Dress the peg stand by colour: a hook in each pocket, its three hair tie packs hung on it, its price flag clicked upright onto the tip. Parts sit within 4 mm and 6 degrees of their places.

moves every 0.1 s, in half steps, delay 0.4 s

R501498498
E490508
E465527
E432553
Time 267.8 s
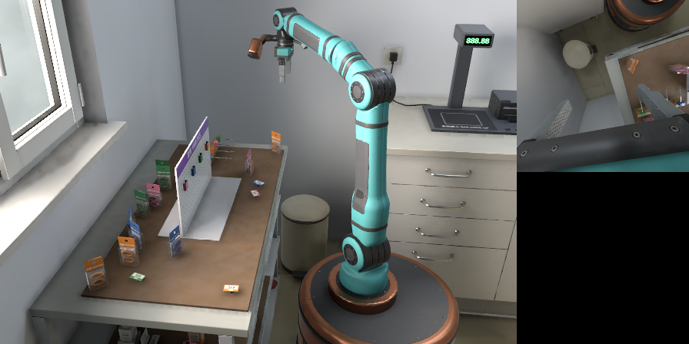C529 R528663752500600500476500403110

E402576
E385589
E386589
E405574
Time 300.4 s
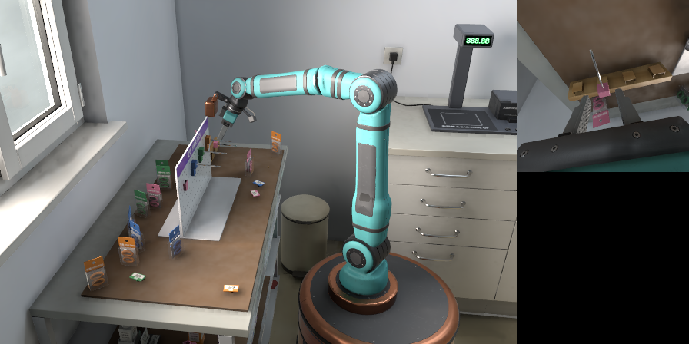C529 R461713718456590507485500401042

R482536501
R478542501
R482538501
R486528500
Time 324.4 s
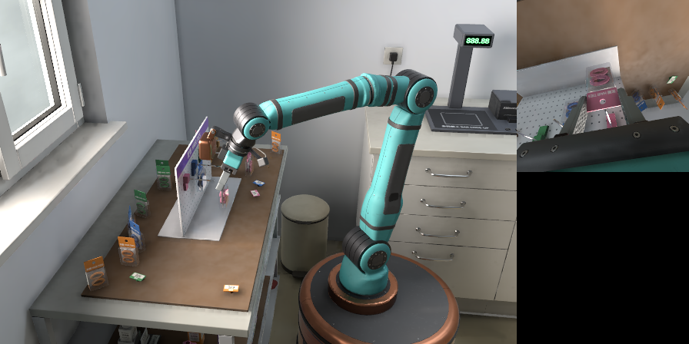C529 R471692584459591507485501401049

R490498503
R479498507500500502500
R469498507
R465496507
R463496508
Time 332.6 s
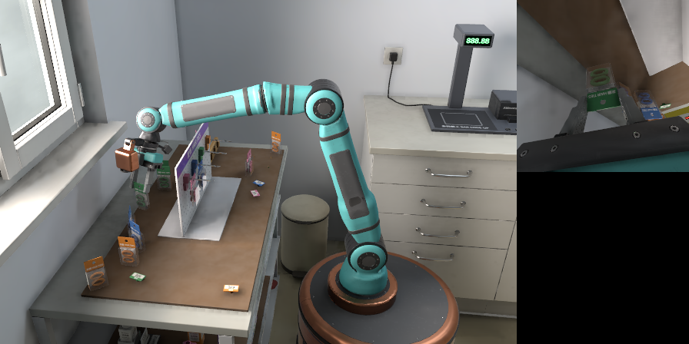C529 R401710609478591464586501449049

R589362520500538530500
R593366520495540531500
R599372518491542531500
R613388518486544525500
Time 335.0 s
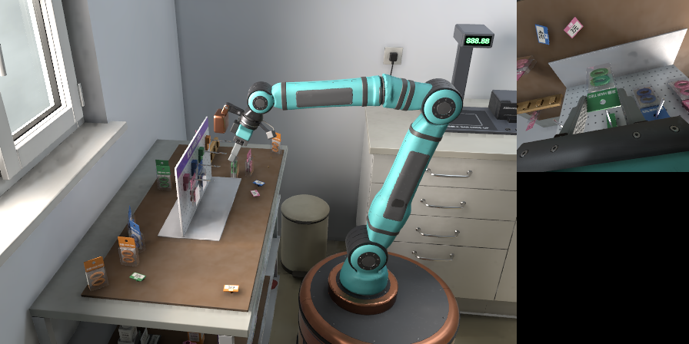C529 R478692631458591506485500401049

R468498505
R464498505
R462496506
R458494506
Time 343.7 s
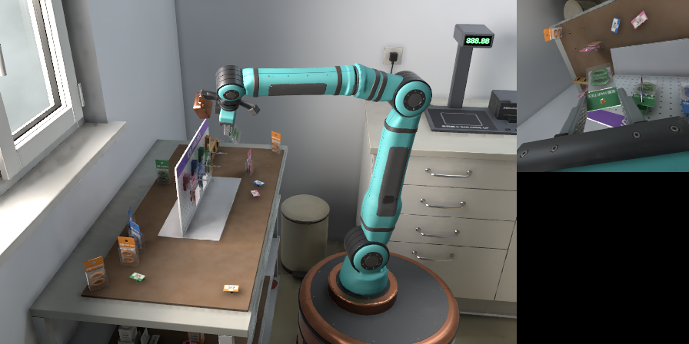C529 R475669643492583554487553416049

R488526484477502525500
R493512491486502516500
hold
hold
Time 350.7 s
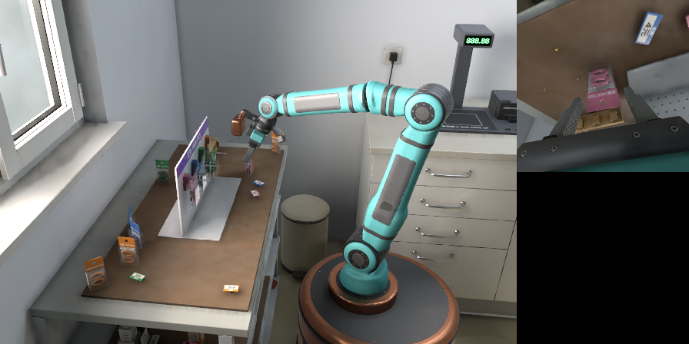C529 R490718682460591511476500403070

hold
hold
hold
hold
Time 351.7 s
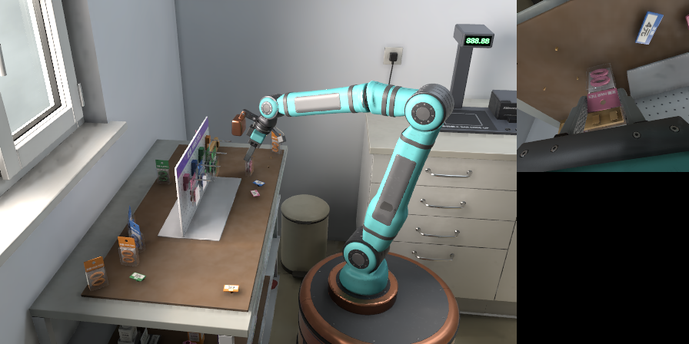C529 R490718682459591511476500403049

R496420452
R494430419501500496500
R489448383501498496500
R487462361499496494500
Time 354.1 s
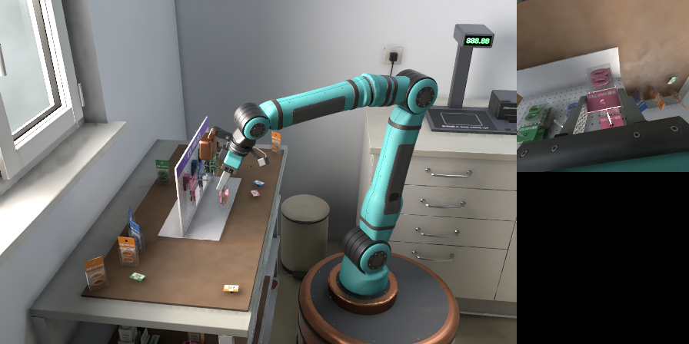C529 R471692584459591507486501401049

hold
hold
R502498502
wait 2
R490496503500502502500
R479496505
R469496507
R465496507
R461494508
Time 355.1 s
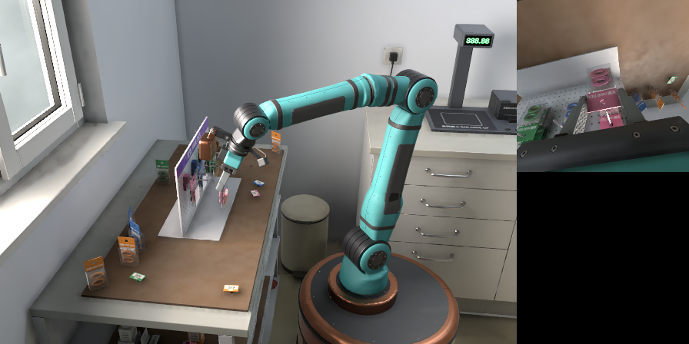C529 R471692584459591506486500401049

R457494509
R453496507
R455496507
R463498508
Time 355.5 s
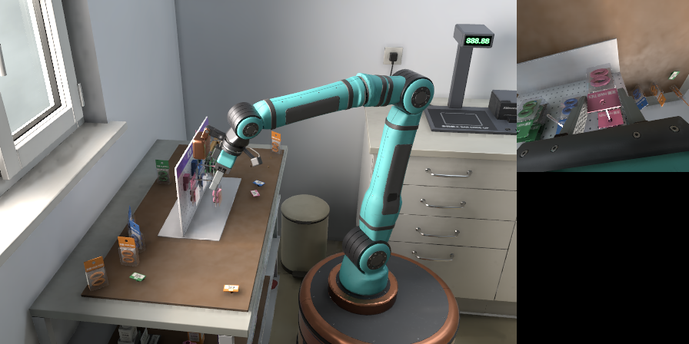C529 R465692586458591507485500401049

R471500507
hold
hold
R500498500
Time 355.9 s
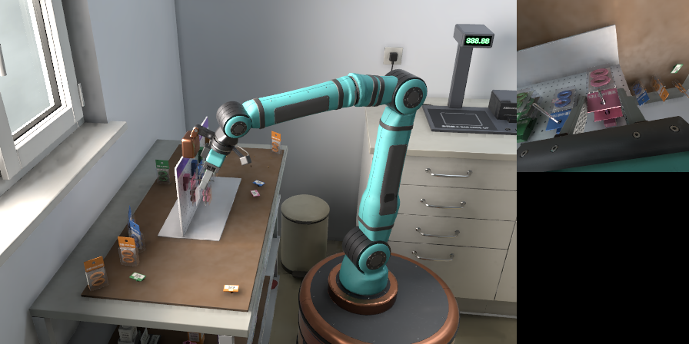C529 R457691587458591507485500401049

hold
hold
R502498502500500500521
hold
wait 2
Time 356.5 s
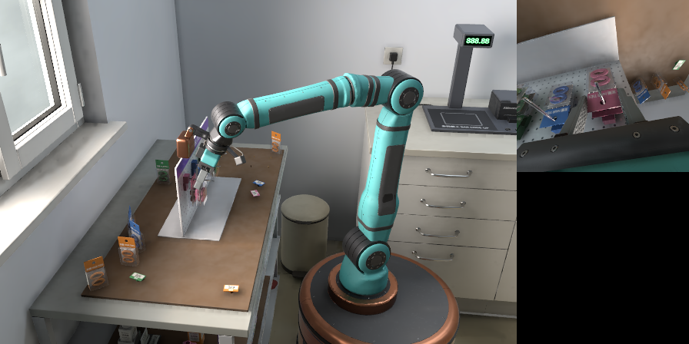C529 R454692587458591507485500401049

hold
hold
R508484499
R516468498
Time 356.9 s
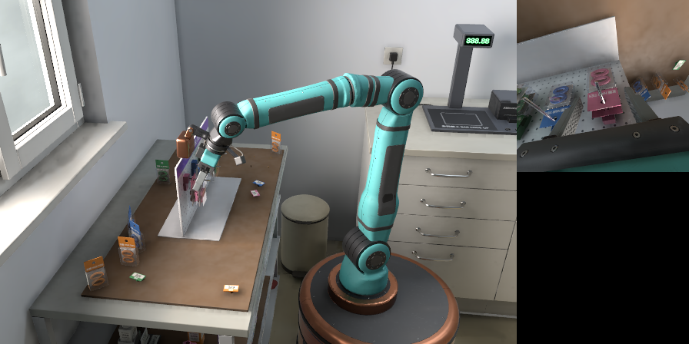C529 R454692587458591507485500401070

R522442497
R522422497500498500500
R497402496502496500500
R463396496504494499500
R422404495504490499500
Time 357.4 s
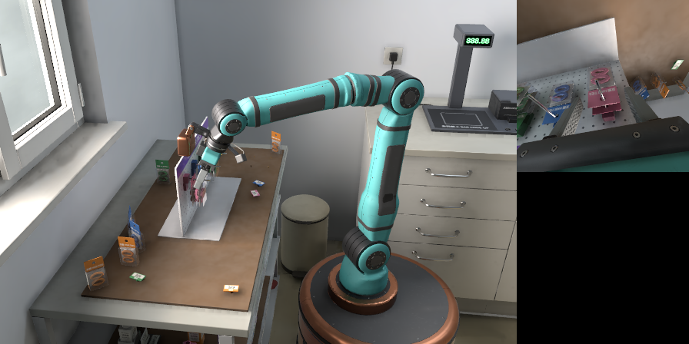C529 R455689587458591507485500401070

R395424496502488500500
R377460497502488496500
R371500497499488490500
R373544496498484480500
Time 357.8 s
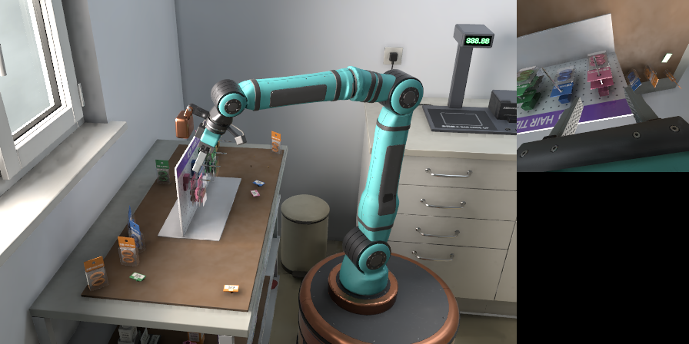C529 R453673586458591507487502401070

R381576496498482472500
R392598496499478466500
R402608497498476466500
R412612496499478472500
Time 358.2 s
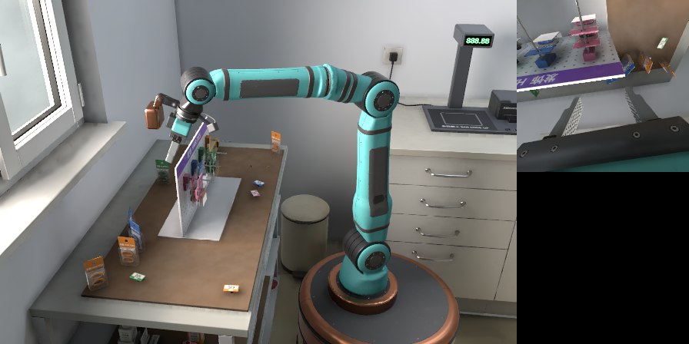C529 R433667585462592504495502400070

R422608495497482482500
R438598494498488496500
R452582496497496506500
R468560498498500512500
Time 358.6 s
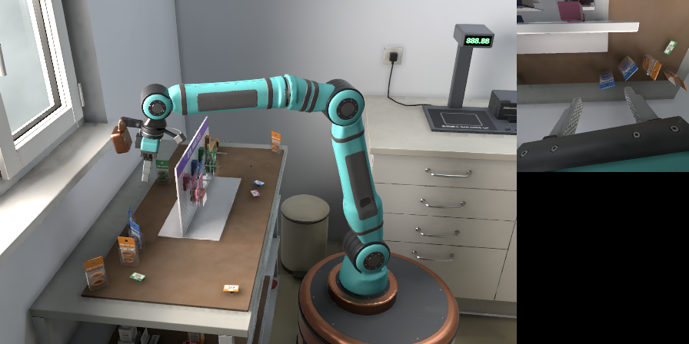C529 R414684584480598499508501400070

R480540499498502512500
R490520499
hold
hold
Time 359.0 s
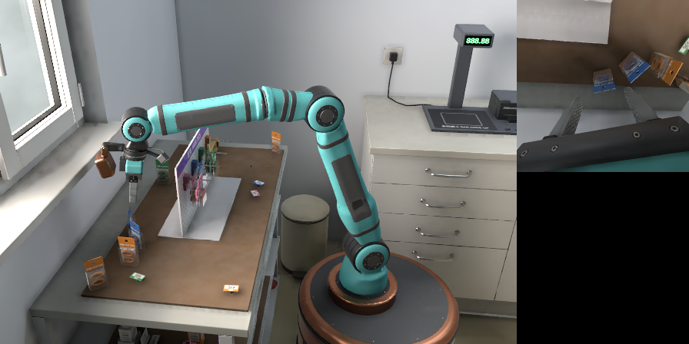C529 R403701583483599497514500401070

hold
hold
hold
R502496502
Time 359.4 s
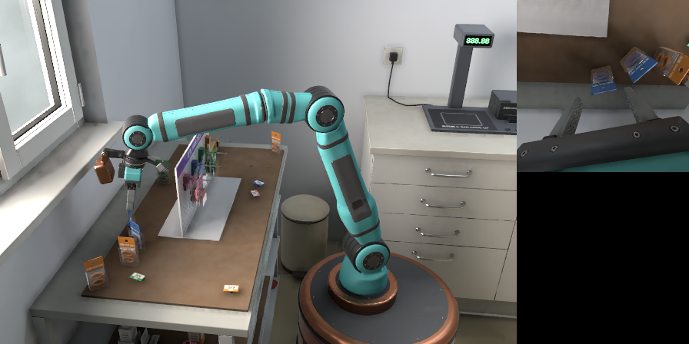C529 R401705583479598497514500401070

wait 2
R498512500
R496530499
R492548499502502500500
R490556499
R492550499
R494538499500500500500
R498520502
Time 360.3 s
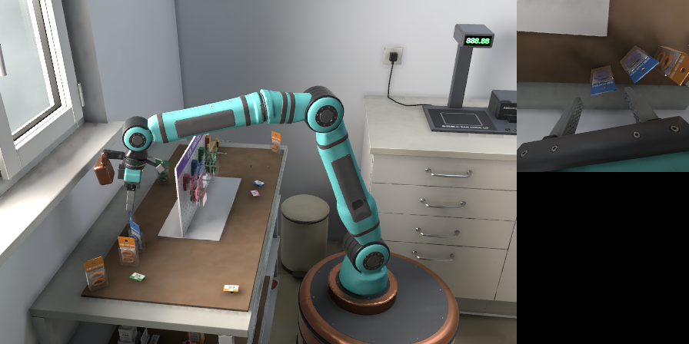C529 R400707583479598497514500401070

R500508502
hold
hold
R502496500500500500477
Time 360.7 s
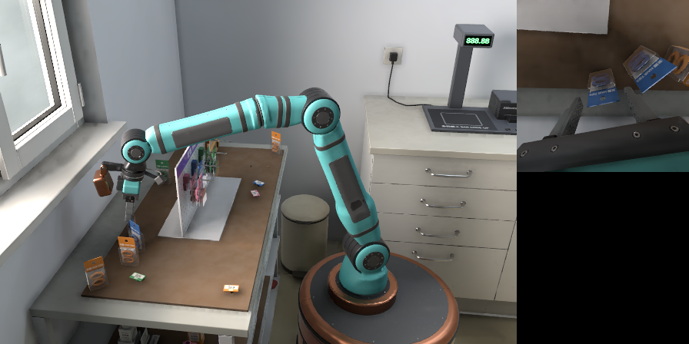C529 R398716582479598498513501401070

hold
hold
hold
hold
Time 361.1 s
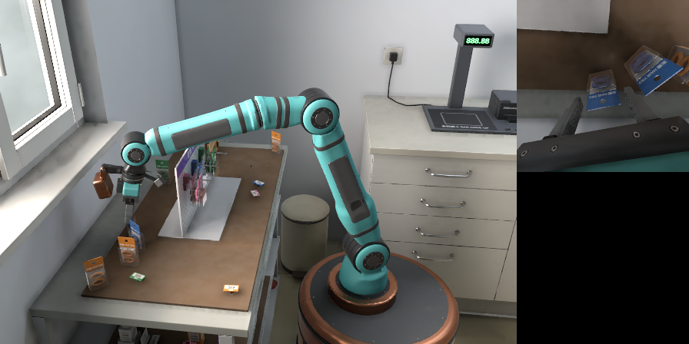C529 R398718582479598498513501401070

hold
R504480502
R506460501
R516428498502508496500
R534404490505520491500
R559392477508542485500
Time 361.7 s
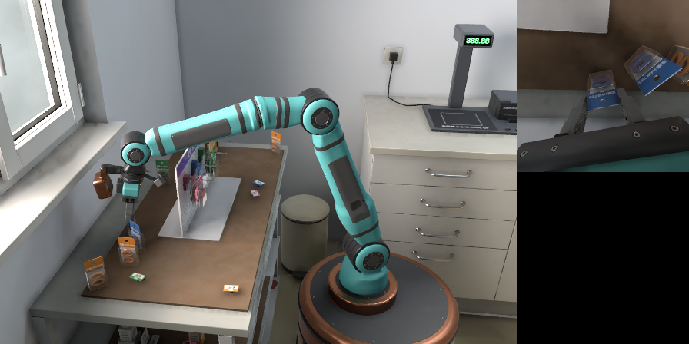C529 R398718582479598498513501401049

R582394461508562481500
R598406438498574480500
R603416420489578483500
R609426410479576484500
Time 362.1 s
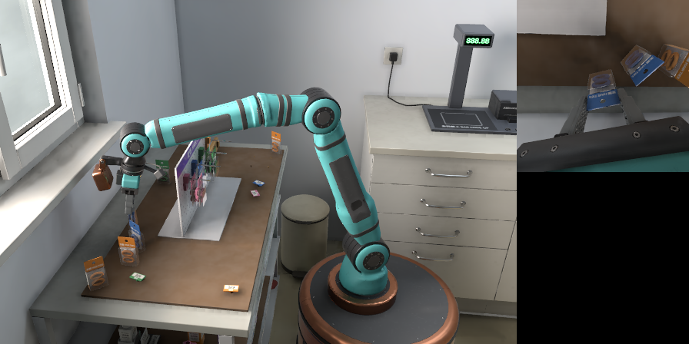C529 R400708582481598500509502400049

R619430411472570485500
R635438434477558486500
R652444464481544488500
R660458504488522486500
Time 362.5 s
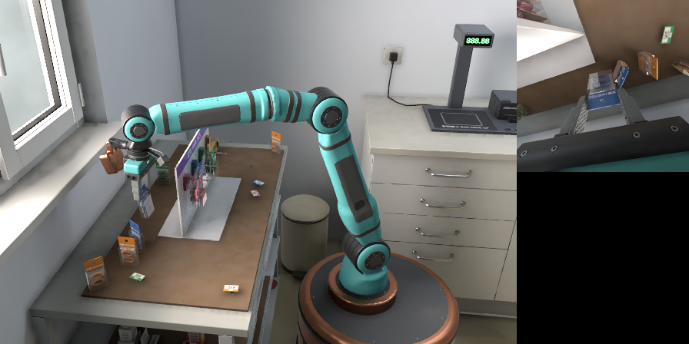C529 R415692573493600505471503404049

R661470539491502489500
R653488570495482491500
R644500591498468494500
R625518610502460499500
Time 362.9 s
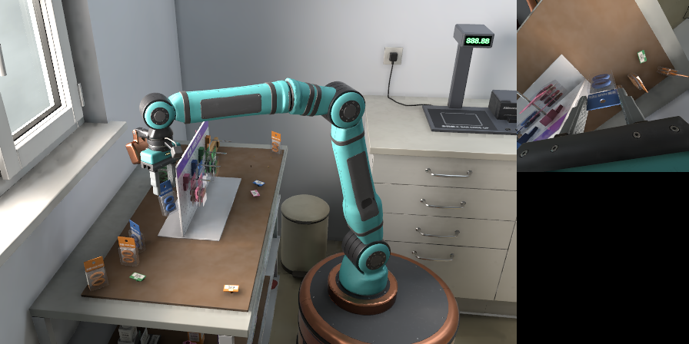C529 R436681561500600493438495421049

R605532624505456507500
R575546635512454519500
R544552637516454530500
R516548624518458536500
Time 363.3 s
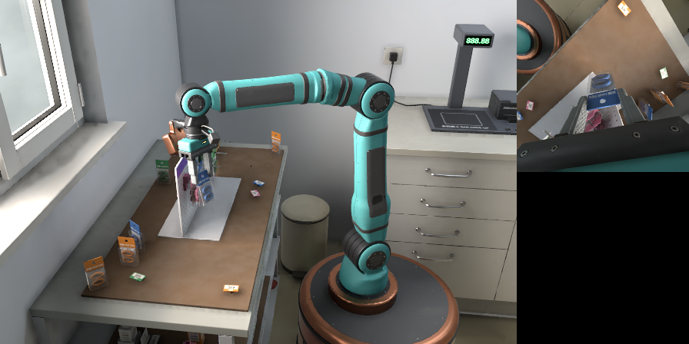C529 R459678568505599490440495420049

R498542605519466535500
R492530578515474529500
R490520552511482522500
R493508528507490513500
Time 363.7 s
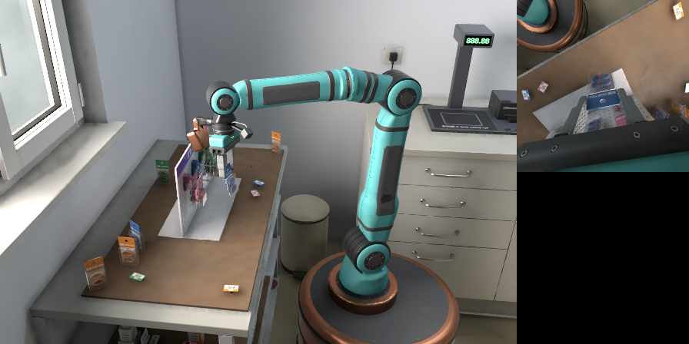C529 R476685591500600495466495406049

R496502513
hold
hold
R502498500500500502500
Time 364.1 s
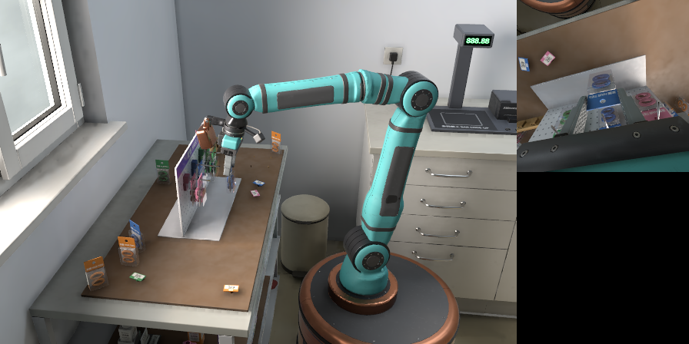C529 R476691606483598502483499401049

hold
hold
hold
hold
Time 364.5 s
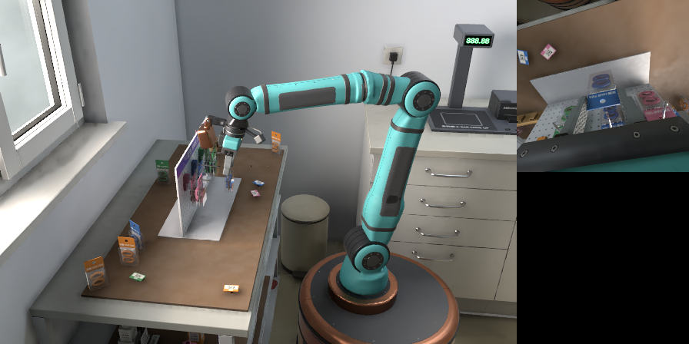C529 R475692608480598503485500401049

hold
R500498500
hold
hold
R502498500
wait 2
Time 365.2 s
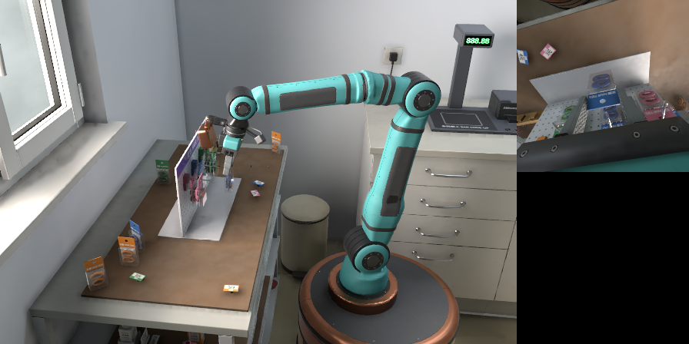C529 R475692608479598503485500401049

R490498502
R478498503
R468498503
R466498503
R462496506
R457496507500498500500
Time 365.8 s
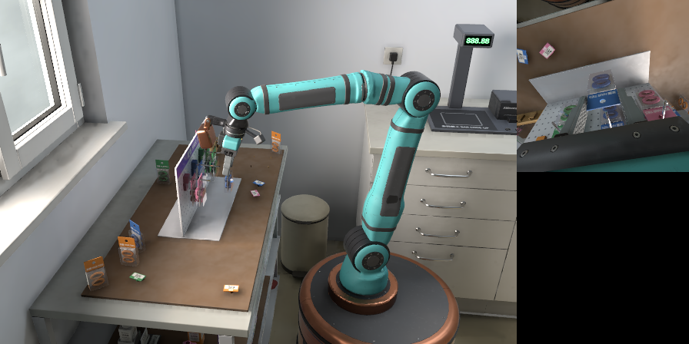C529 R474692608479598503485500401049

R453496507
R453498507
R459498508
R471500506
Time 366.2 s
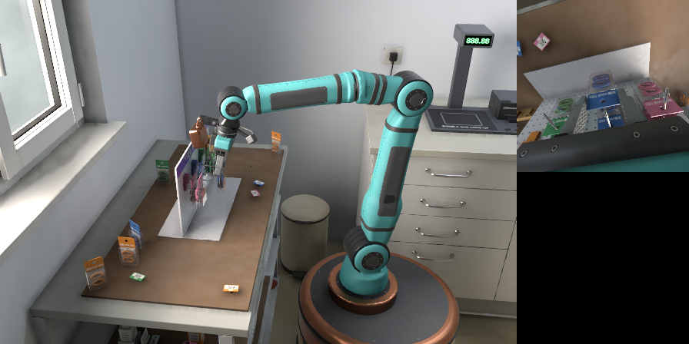C529 R467692609479598503485500401049

R484500504
R494498501
hold
hold
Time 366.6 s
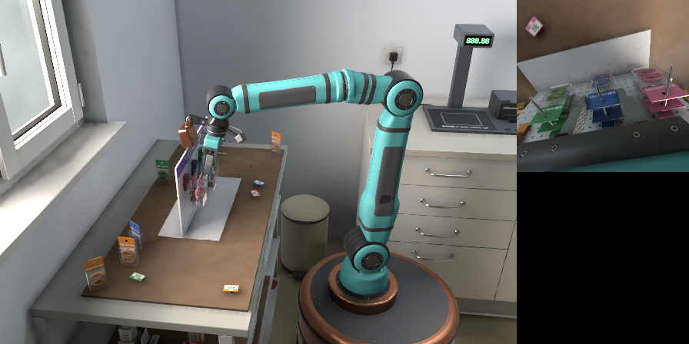C529 R459692610480598503486500401049

R502498500500500500521
hold
hold
hold
hold
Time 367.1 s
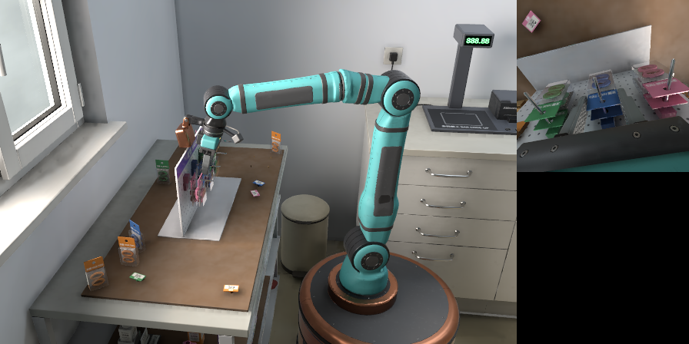C529 R458692610479598503486500401049

hold
R506482501
R508464501
R512432502500502500500
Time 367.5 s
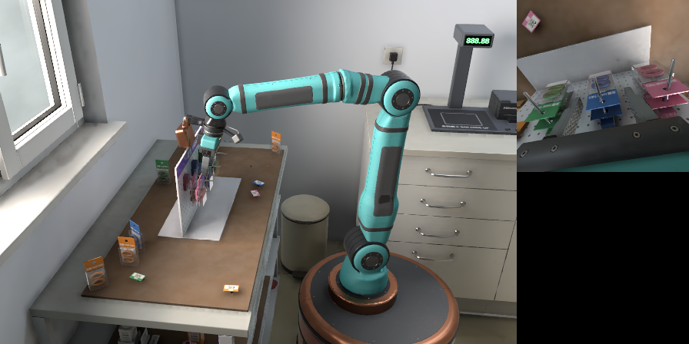C529 R458692610480598503486500401070

R511408506502506502500
R493392523507516505500
R467392546511528508500
R434410571516540511500
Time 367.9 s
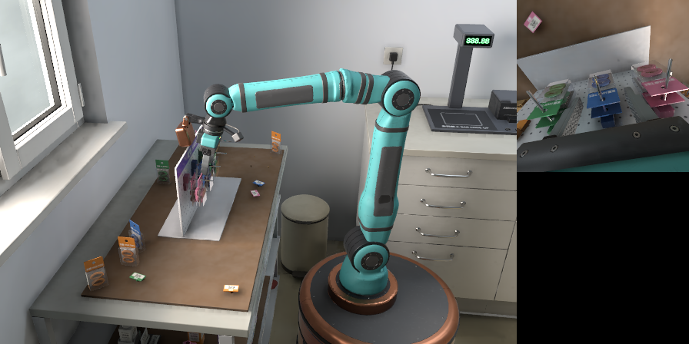C529 R458690610480598503486500401070

R407434589520548514500
R393474598521556515500
R389508602520560514500
R396544598515566513500
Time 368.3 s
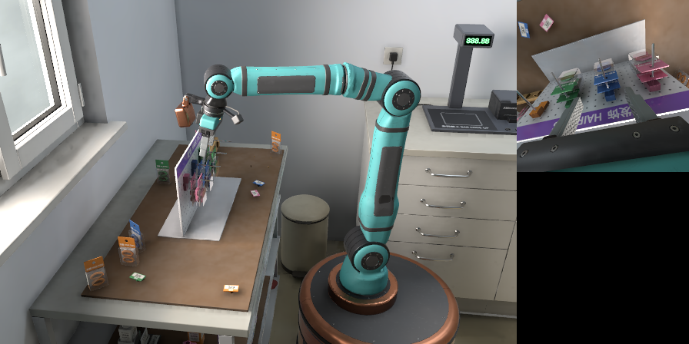C529 R457674613478597508478503403070

R409568594509570511500
R424584586503576510500
R433592578501580510500
R439596574499584510500
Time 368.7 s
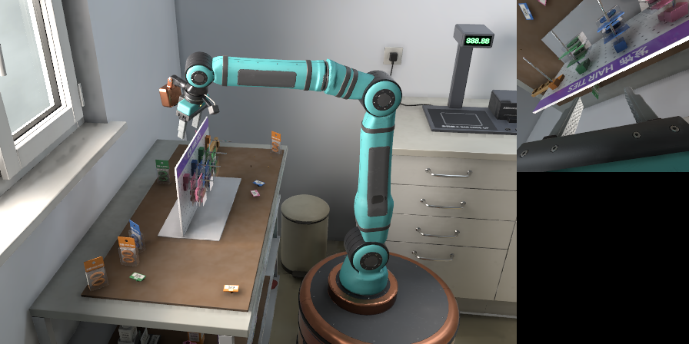C529 R441667629476594525449510414070

R440596571499584509500
R445592569500580509500
R448588564502576507500
R457576556503566507500
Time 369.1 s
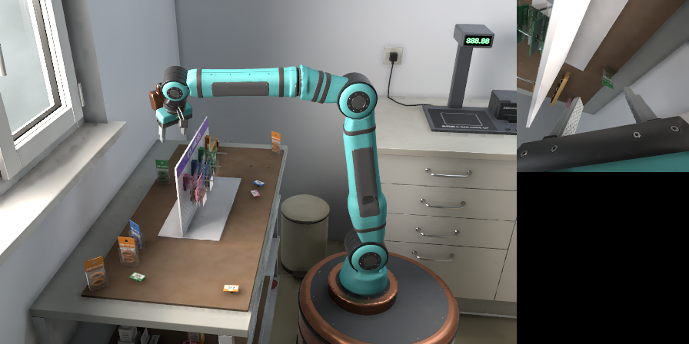C529 R428677642483592536421509439070

R465562546504556504500
R476544532504540504500
R484530523502528504500
R492516513
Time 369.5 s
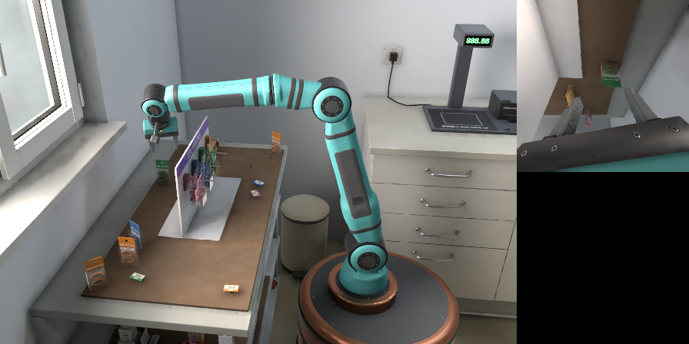C529 R416696655498591541401503489070

hold
hold
hold
R501512506
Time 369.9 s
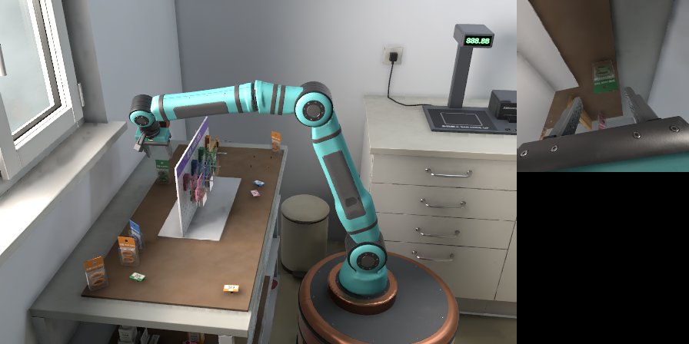C529 R411705662508591541401501517070

R503526514502498500500
R504544522
R505550526
R506546523
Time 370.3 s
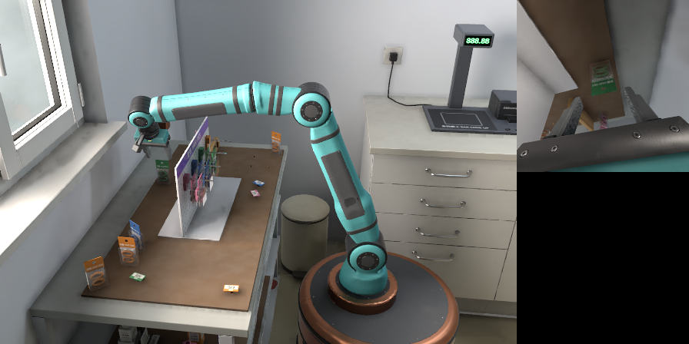C529 R410706662508591541402500519070

R505534517
R504518509
hold
hold
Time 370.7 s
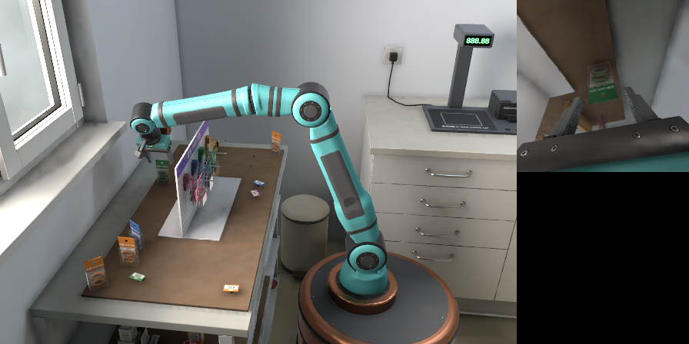C529 R410714666508590542402500519070

R502498502500500500477
hold
hold
hold
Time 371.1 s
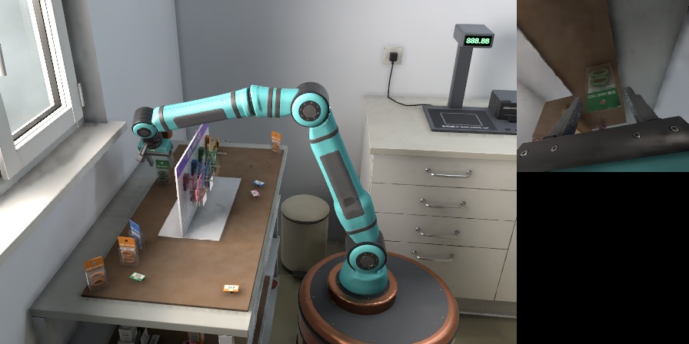C529 R411717667508590542402500518070

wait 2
R502480500
R502458502
R511422504503494495500
R525394512506486491500
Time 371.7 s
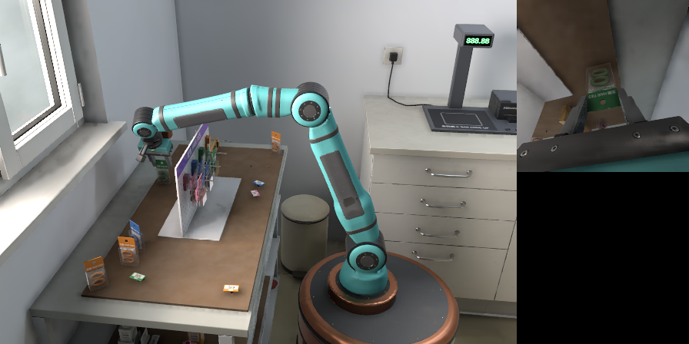C529 R411717668508590542402500518049

R547374524515470481500
R571368537524456472500
R588372546530446462500
R598376550532442457500
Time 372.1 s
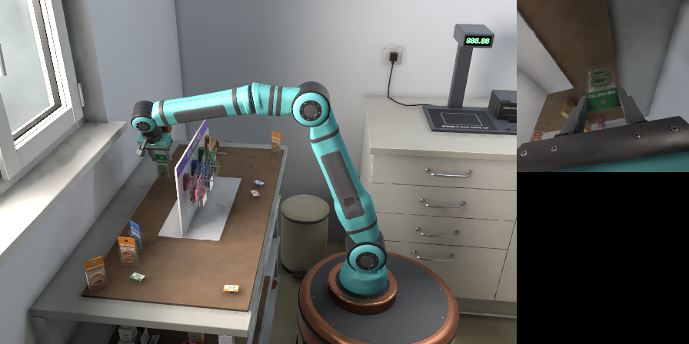C529 R411710668509590543401501517049

R604382548532442451500
R610386541530444447500
R616392531527448444500
R624402518523450440500
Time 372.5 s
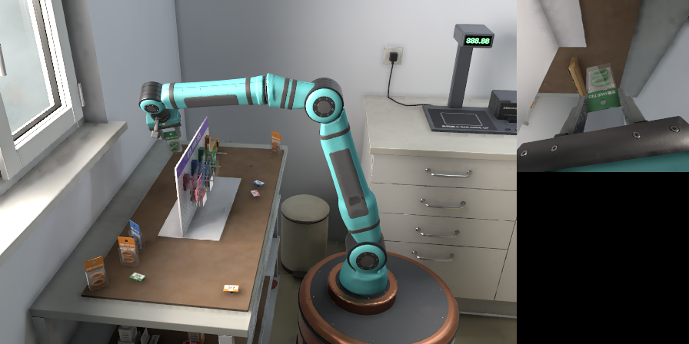C529 R423688674510582557402518492049

R634422494513454441500
R640446470497456442500
R637482441478460449500
R628516416459462457500
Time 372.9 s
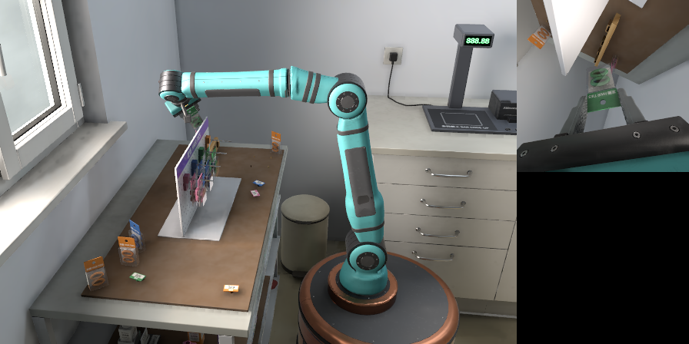C529 R441669681512567573419549468049

R614548398445462472500
R597566385435462484500
R577580378432460501500
R554588374430458516500
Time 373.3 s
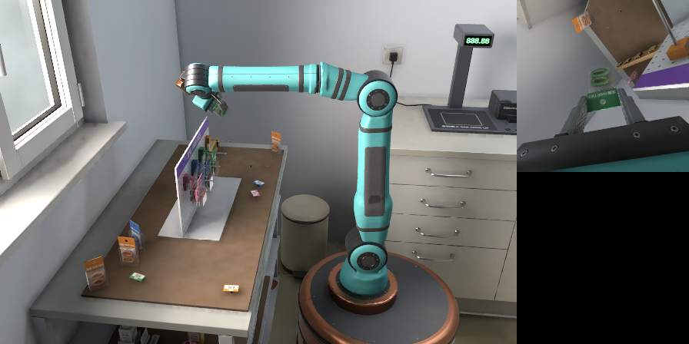C529 R464662675513565575450570448049

R528590376434460536500
R504586384439464548500
R484572401451474551500
R475556421461482549500
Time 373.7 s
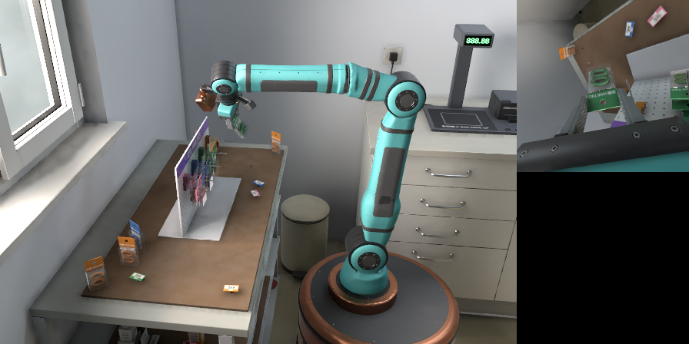C529 R480673656505587550472549418049

R473536444471490540500
R480522463479494530500
R487510480487498518500
hold
